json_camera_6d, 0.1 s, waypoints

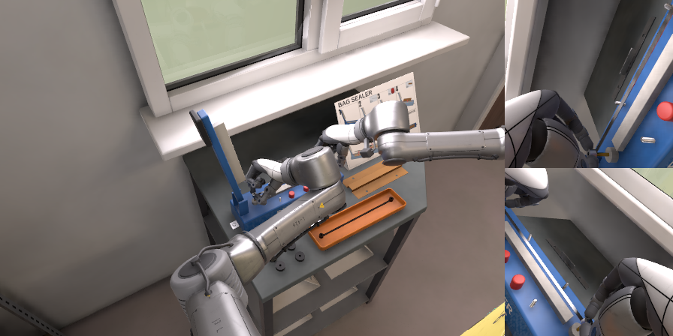R 222 -20 947, -1 65 76, -79 -47 40, 0, tips 18 38 122, 19 62 124, 7 47 72, -11 44 65. L 3 72 874, -50 73 47, 46 68 -57, 0, tips 18 -38 122, 19 -62 124, 7 -47 73, -11 -45 65. Base. Camera 1506, -5 -68 -73
{"right": {"position": [0.222, -0.020, 0.947], "rotation": [-0.618, 0.595, -0.513, -0.786, -0.473, 0.398], "gripper": 0.000, "thumb": [0.018, 0.038, 0.122], "index": [0.019, 0.062, 0.124], "middle": [0.007, 0.047, 0.072], "ring": [-0.011, 0.044, 0.065]}, "left": {"position": [0.003, 0.072, 0.874], "rotation": [0.737, 0.064, 0.673, 0.459, 0.684, -0.567], "gripper": 0.000, "thumb": [0.018, -0.038, 0.122], "index": [0.019, -0.062, 0.124], "middle": [0.007, -0.047, 0.073], "ring": [-0.011, -0.045, 0.065]}, "base": [0.000, 0.000, 0.000]}

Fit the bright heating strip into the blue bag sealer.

{"right": {"position": [0.221, -0.019, 0.948], "rotation": [-0.619, 0.597, -0.511, -0.786, -0.471, 0.401], "gripper": 0.000, "thumb": [0.017, 0.042, 0.121], "index": [0.019, 0.058, 0.122], "middle": [0.007, 0.047, 0.073], "ring": [-0.011, 0.044, 0.065]}, "left": {"position": [0.003, 0.073, 0.875], "rotation": [0.744, 0.065, 0.665, 0.453, 0.683, -0.573], "gripper": 0.000, "thumb": [0.018, -0.040, 0.121], "index": [0.019, -0.060, 0.122], "middle": [0.007, -0.047, 0.073], "ring": [-0.011, -0.045, 0.065]}, "base": [0.000, 0.000, 0.000]}
